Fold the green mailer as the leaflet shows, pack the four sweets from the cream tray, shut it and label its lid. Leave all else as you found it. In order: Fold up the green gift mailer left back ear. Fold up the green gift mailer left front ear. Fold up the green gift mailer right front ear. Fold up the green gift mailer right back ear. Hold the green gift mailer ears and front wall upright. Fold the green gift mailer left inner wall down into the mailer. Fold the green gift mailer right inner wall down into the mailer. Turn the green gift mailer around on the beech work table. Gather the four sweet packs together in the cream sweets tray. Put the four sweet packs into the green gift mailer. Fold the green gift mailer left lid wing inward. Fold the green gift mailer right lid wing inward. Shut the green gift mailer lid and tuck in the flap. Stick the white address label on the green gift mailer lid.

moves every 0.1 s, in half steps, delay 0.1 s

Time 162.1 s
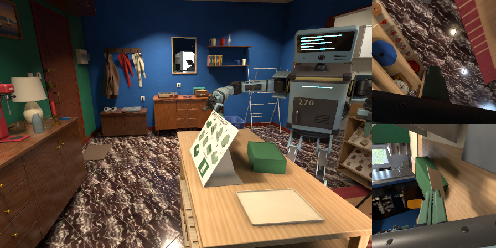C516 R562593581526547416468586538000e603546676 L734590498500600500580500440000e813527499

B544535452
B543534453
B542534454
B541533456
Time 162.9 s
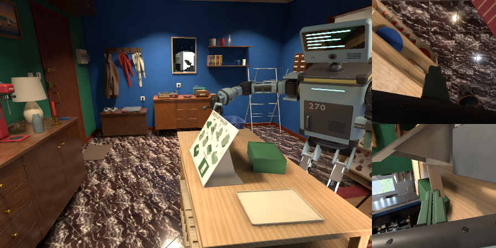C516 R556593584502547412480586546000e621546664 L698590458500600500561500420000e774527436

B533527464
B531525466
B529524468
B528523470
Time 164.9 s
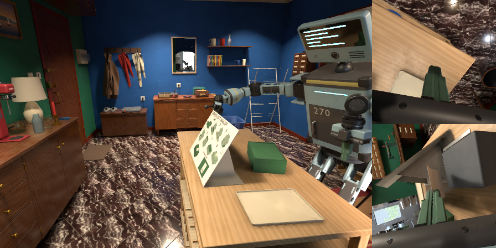C516 R550593589478547415493587550000e635546648 L653590429500600500537500407000e717527386

R530494469506476510500
R559488440511452522500
R568486430512444524500
R569488432512444524500
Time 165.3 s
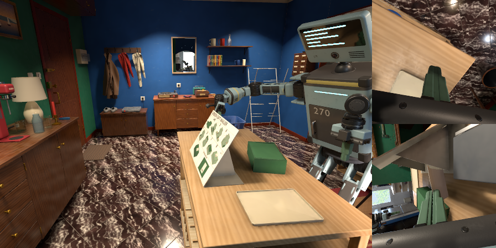C516 R558591581493550414472582550000e635546647 L653590429500600500537500407000e717527386

R570490437510444524500
R570490443508442523500
R569490447508442525500
R569488449508444525500
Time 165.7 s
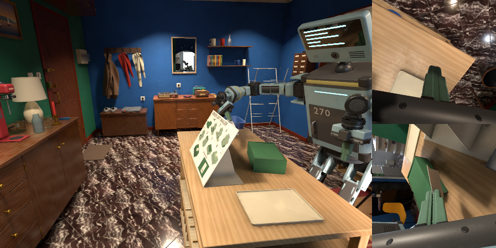C516 R574589567520558421439570536000e631545644 L653590429500600500537500407000e717527386

R565488452508444525500e479488479
R561490453506444524500e474486474
R556492456504444524500
R553492459504442522500
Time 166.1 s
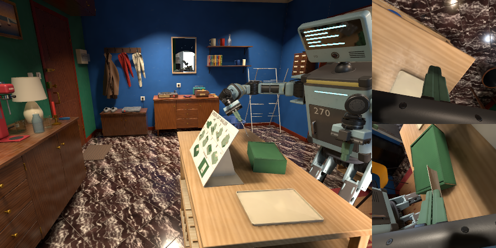C516 R588586557539567437417555507000e627543640 L653590429500600500537500407000e717527386

R548490462504442524500
R544492462504442524500
R543494464504442522500
R540496468505444520500
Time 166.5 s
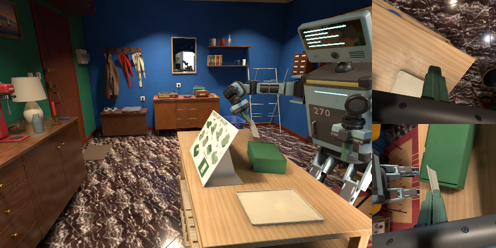C516 R599585547550578462414538465000e618542629 L653590429500600500537500407000e717527386

R539498472505442520500e472484453
R539500473505442520500
R536500475505442520500
R534500476507442519500
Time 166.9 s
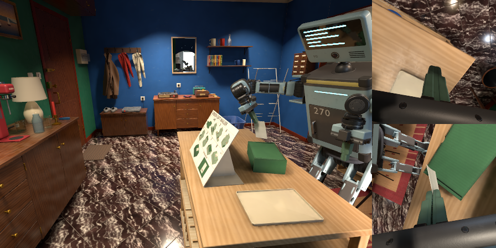C516 R608585541548587487433528431000e612539618 L653590429500600500537500407000e717527386

R531498478507442519500
R529500479508440517500
R524500480508440517500e482480439
R521498479508442517500
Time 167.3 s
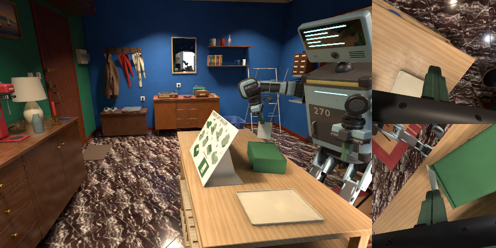C516 R614584536536592513467525409000e608536605 L653590429500600500537500407000e717527386

R517498478510442515500e488470432
R511498476513442514500e493446427 L496500505502498499500
R507498477515442515500e500436427 L473502528508482494500
R504498478515442515500e506438427 L450504552514464487500
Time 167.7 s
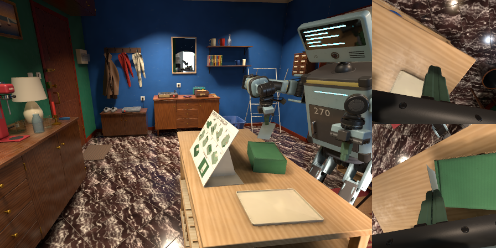C516 R617584531515593533506532406000e606526589 L651590431502600503542502409000e713527387

R500502477517442515500e511442424 L438504566517456484500
R497504474517444515500e516448421 L435502569518456486500
R499506473519444514500e522448421 L438504566518456486500
R497508472521444514500e524460424 L436502565518456486500
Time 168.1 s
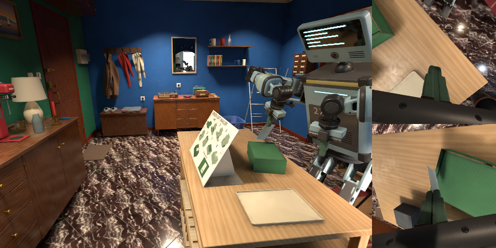C516 R616585526487588546541547422000e610513572 L637591446510598518570506429000e695527394

R496514472523444515500e521484425 L435502567518458486500
R496518472525446513500e532478416 L433502566518458486500
R496522470527448514500e537482413 L433502566518456486500
R497524468529448516500 L436502565518456486500
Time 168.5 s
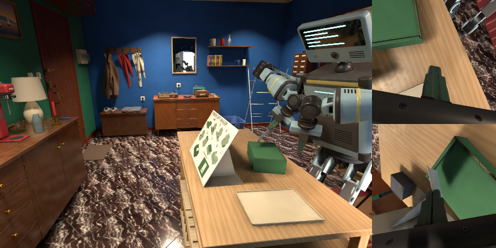C516 R615588519458575551561565455000e617509554 L622591461512593535590505457000e682530403

R497528466529448514500 L436504565518456486500
R497526468527452514500 L437502561518460488500
R497516481516470509500 L460500539512474493500
R500504492505490504500
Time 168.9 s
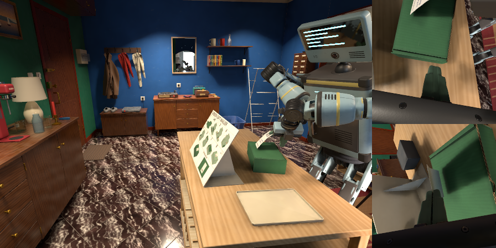C516 R615593513435561546564576489000e622512541 L610592473509587549599500483000e673535410

L500500500
hold
hold
hold
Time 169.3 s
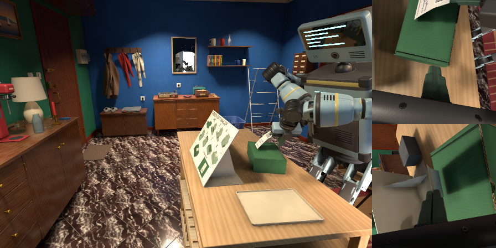C516 R615593513435560546563577490000e622512541 L610592473508586550599500484000e674535410

R506520493500502500500 L477508537500502500500
R513538489500504500500 L454516574e443506569
R515544492 L445520592498502499500
R516544496 L445516591498502499500
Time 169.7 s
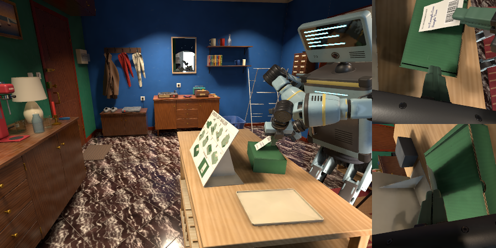C516 R617600511436560547563577488000e623518537 L602595486509587549599500483000e664536422

R519546497 L458520590500502500500
R518542495 L469524589
R514536496 L489530592
R509528498 L509536592
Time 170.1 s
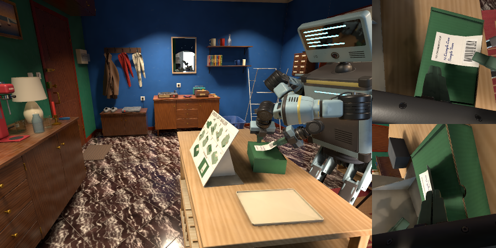C516 R621609510435560547563577489000e624525532 L596600506510587549598499482000e656541440

R504514499 L522552577
L527562558
L519548530
R502500501 L506528508
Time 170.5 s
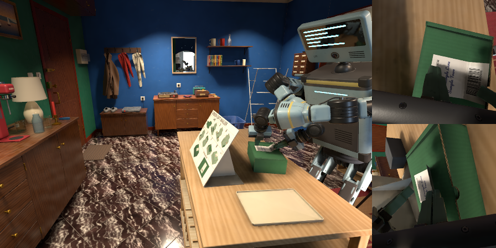C516 R621611510435560547563577489000e625526532 L600611519509587549598500482000e654547446

L501518498
L500518500500502500500
L500516500
hold
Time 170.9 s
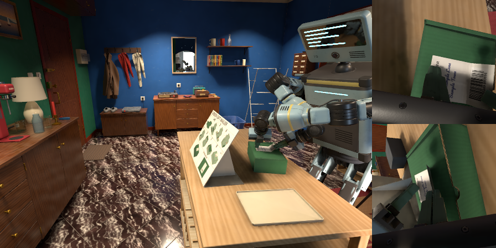C516 R621611510435560547563577489000e625526532 L600613519509586550598500481000e654548446

hold
hold
R500500500498500499520
hold
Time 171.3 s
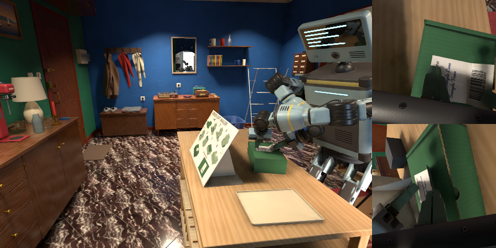C516 R621611510435560547563577488003e625526532 L600613519510586550598500481000e654548446

hold
hold
hold
R498500499
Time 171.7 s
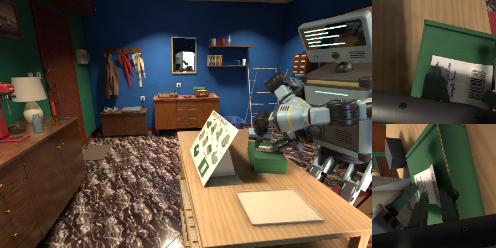C516 R622611510435560546563577488020e625526532 L600613519509586550598500481000e654548446

R501496498
R519478493
R539460494e508488494 L502512501498500499510
R538452521 L507496498e500486494
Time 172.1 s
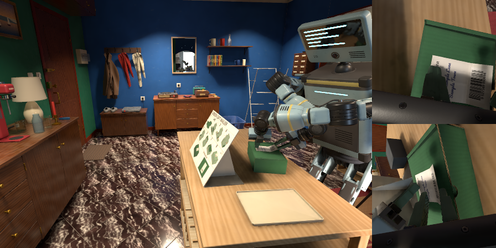C516 R626606509435561546563577488020e625524531 L600613519509586550598500481000e654548446

R528450554 L511480497e502474486
R525450567e493444531 L506478500
R526450572e508432525 L511490499500500500515
R526452572502502499500e506434529 L544498492
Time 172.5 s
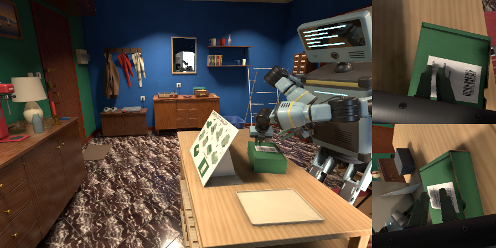C516 R632595522435561546563577488020e625513537 L602610519510587549598500481024e655544444

R523456567 L575502484500500500504
R515474542e517454513 L566510487
L535518493
L513524497
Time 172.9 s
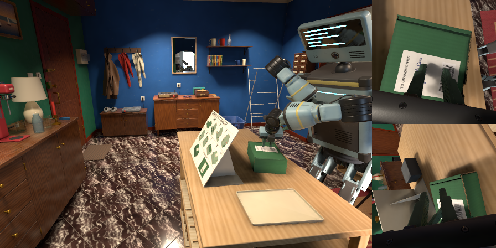C516 R636589531435561546563576488020e627503541 L615612517509587549598500481028e658542434

R498500499 L502526499
L500516500
L500516500
hold
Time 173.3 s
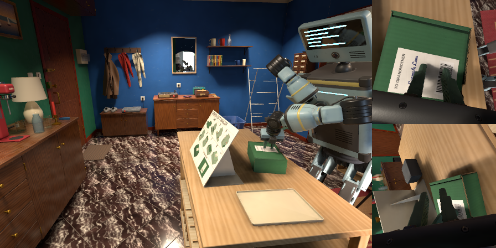C516 R636589531436561547563576488020e627503541 L615613516509586549598501481027e658543433

hold
hold
hold
R496500501
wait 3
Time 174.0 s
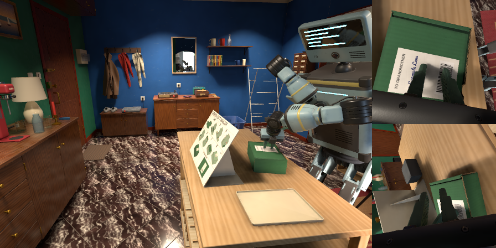C516 R636589531436561547563576488020e627503541 L615613516509586550598501481027e658543433

L495482495
L490450483499500498504
L482438460
L479452436500500500503
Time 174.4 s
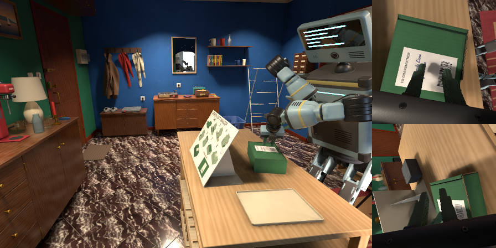C516 R635589532436561547563576488020e627503541 L613605512509587549598500481031e660539430

L476462423
L475464420500500500503
R500502500 L476464423
L476464425500500500503
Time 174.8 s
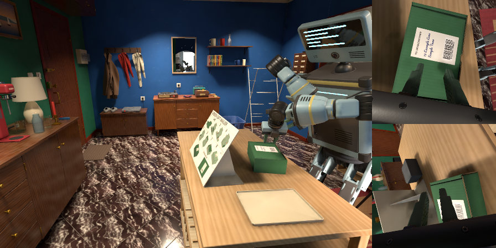C516 R635589531436561547564576488020e627503541 L608596495509587549598500482037e664537422

L474462422e514480481
L477466427
L487480457
L497496487
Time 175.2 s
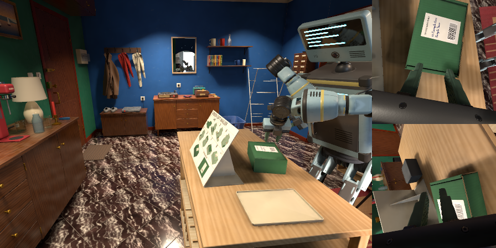C516 R635589531436561547564576488020e627503541 L603589480509586549598501482040e667533419

hold
hold
hold
hold
L498502501
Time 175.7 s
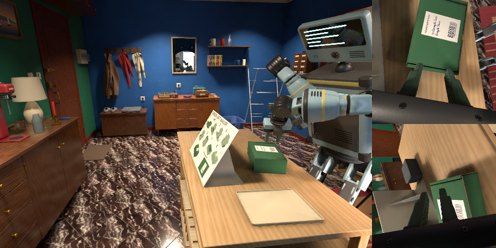C516 R635589531436561547564576488020e627503541 L603589480509587549598500482040e667533419

hold
hold
hold
hold
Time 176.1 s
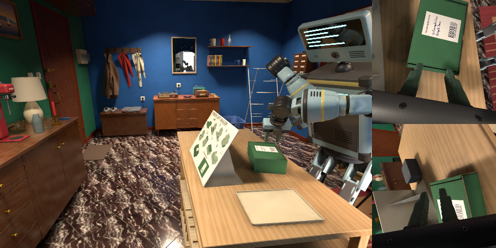C516 R635589531436561547564576488020e627503541 L603589481509587549598500482040e667533419

hold
hold
hold
hold
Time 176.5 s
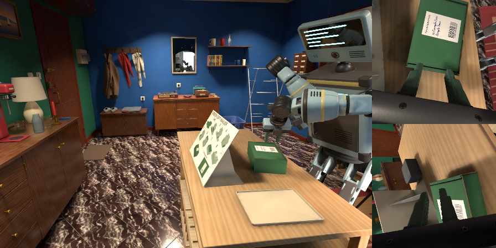C516 R635589531436561547564576488020e627503541 L603589481509587549598500482040e667533419

hold
hold
hold
hold
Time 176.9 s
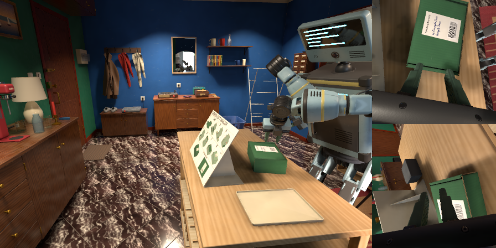C516 R635589531436561547564576488020e627503541 L603589481509587549598500482040e667533419

done
